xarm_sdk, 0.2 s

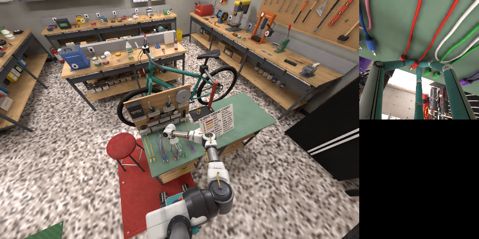R 417 -137 13, -57 -8 -82, 1 -100 10, 7, tips 0 -21 198, 3 2 199, -4 2 200. Base. Camera 12 -28 1166, 57 -17 -80, -30 -95 -1
arm.set_servo_cartesian([417.2, -137.0, 12.8, 173.2, 34.8, -3.5])
arm.set_gripper_position(32)
arm.move_thumb(0.0, -20.6, 197.8)
arm.move_index(3.4, 2.3, 199.4)
arm.move_middle(-3.8, 1.9, 199.5)
base.move(0.0, 0.0, 0.0)

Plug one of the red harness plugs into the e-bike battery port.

arm.set_servo_cartesian([417.3, -136.9, 14.0, 173.2, 34.8, -3.6])
arm.set_gripper_position(106)
arm.move_thumb(0.0, -3.8, 192.7)
arm.move_index(-21.3, -12.3, 185.8)
arm.move_middle(21.7, -12.2, 185.9)
base.move(0.1, 0.0, 0.0)
